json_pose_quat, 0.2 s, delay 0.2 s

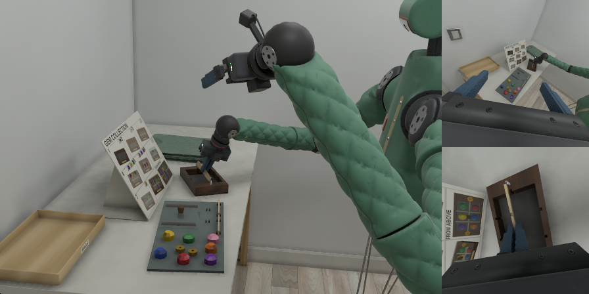R 743 -353 64, 41 -19 -89, -85 -42 -30, 4. L 572 468 568, 50 -76 -41, -83 -56 2, 110. Base. Camera 477 1511 758, 10 -95 -30, -99 -12 3
{"right": {"position": [0.743, -0.353, 0.064], "rotation": [0.035, -0.811, 0.537, -0.231], "gripper": 0.004}, "left": {"position": [0.572, 0.468, 0.568], "rotation": [0.263, 0.746, -0.389, 0.473], "gripper": 0.110}, "base": [0.000, 0.000, 0.000]}

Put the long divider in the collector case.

{"right": {"position": [0.742, -0.352, 0.055], "rotation": [0.036, -0.811, 0.536, -0.231], "gripper": 0.000}}
